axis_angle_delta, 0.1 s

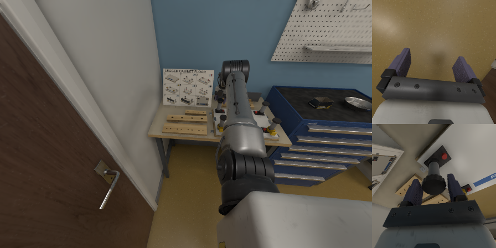R -20 -891 977, 0 0 -100, -86 52 0, 56. L 75 360 392, -31 44 -84, 93 31 -19, 94. Base. Head -85 44. Camera 167 -82 1490, 6 -72 -69, -100 -9 0

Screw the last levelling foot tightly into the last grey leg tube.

right position: 0.0 0.0 0.0; rotation: 0.00 0.00 1.00 30.0
base: 0.0 0.0 0.0
head: 0.1 0.1
